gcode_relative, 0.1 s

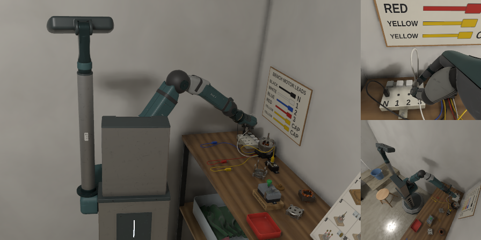R 398 -608 122, 62 -16 -77, -25 -97 0, 1, tips 16 36 123, 16 59 125, 7 45 63. Base. Camera -1341 76 943, 90 -17 -40, -15 -99 7

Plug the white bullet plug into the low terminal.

G91 G1 X7.0 Y-4.3 Z-6.2 A0.0 B0.0 C0.0 S0.0
M100 (base) -0.1 0.0 0.0
